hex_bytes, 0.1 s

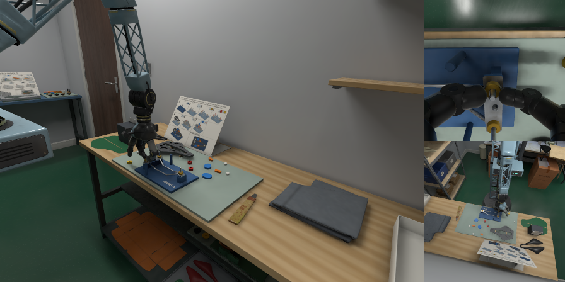R -278 441 894, 0 100 -1, -72 0 69, 13, tips 0 -21 158, 30 100 173, 0 15 160, -30 101 174. Base. Camera 514, 1 36 93, 100 -4 0

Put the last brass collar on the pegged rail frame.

7FF801823800800800FFF800800800800800800800800800800800800800800800
